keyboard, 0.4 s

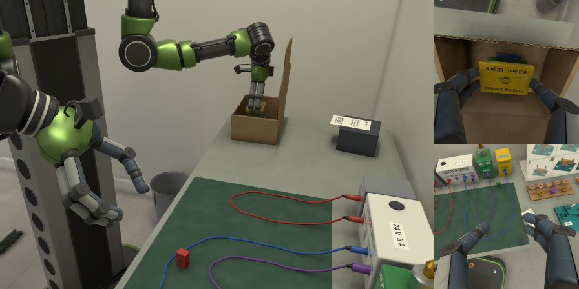R -122 292 403, 66 71 -26, -36 -1 -93, 56, tips 0 -37 145, 12 36 147, -12 36 147. L 143 414 1114, -1 100 0, 27 0 96, 79, tips 0 46 145, 12 -50 146, -12 -50 146. Base. Camera 504, 1 45 89, 100 -2 0

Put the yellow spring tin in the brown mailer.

L> f16 x15
